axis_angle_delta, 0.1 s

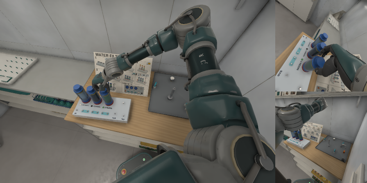R 544 -18 210, 1 0 -100, 68 74 0, 50, tips 15 14 124, 24 79 126, 7 80 126, -10 40 66, -22 39 60. Base. Head -27 56. Camera 118 -35 742, 50 -25 -83, -45 -89 0

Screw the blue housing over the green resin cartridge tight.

position: 0.1 0.0 0.0; rotation: 0.61 0.21 -0.77 0.2; gripper: 4.9; thumb: 0.0 0.1 0.0; index: 0.0 -0.1 0.0; middle: 0.0 -0.1 0.0; ring: 0.0 0.0 0.0; little: 0.1 0.0 0.0
base: 0.0 0.0 0.0
head: 0.1 0.0
